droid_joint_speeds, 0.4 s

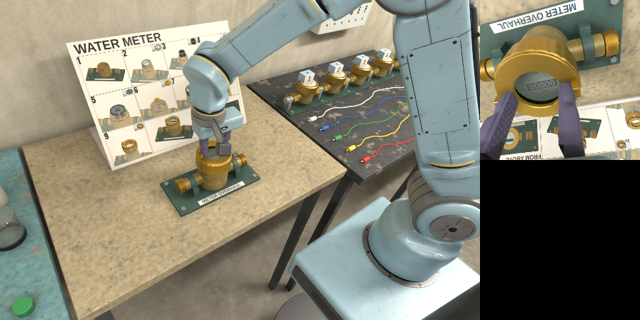R joints -37 28 -3 110 -11 49 21, 445 275 120, 1 1 -100, 1 100 1, 44. Torso joints 532. Camera 27 544 579, 54 -48 -69, -58 -81 11

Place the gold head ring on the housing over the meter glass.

[-0.11, 0.02, -0.17, -0.04, 0.10, 0.02, 0.51, 0.35, 0.000]
